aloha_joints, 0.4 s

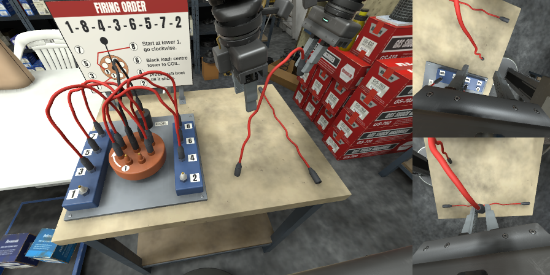R joints 139 38 -131 84 -75 45 31, 552 -359 275, 5 23 -97, 98 17 9, 18. L joints 133 -12 -99 80 -61 42 108, 436 -154 283, 1 -24 -97, -100 -5 0, 56. Torso joints 668. Base. Head -10 48. Camera 128 -15 512, 66 -12 -74, -18 -98 0
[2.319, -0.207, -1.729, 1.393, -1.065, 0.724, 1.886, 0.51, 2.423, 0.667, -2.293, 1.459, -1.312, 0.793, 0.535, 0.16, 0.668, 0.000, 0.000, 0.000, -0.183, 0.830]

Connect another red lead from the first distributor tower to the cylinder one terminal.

[2.131, -0.200, -1.765, 1.550, -0.999, 0.471, 1.965, 0.51, 2.353, 0.900, -2.213, 1.499, -1.247, 0.805, 0.722, 0.00, 0.668, 0.000, 0.000, 0.000, -0.182, 0.829]
